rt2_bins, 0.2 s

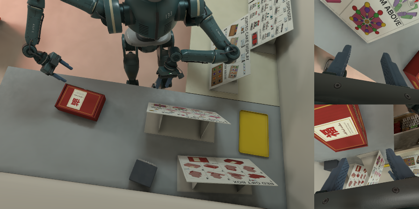R 262 -498 193, 32 62 -72, -90 43 -3, 70. L 385 6 158, 40 -30 -87, 16 -91 39, 56. Base. Camera 905 -206 1313, -33 13 -93, 17 98 8

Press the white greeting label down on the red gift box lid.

0 127 128 129 128 128 128 94 128 128 128 128 128 128 126 128 128 128
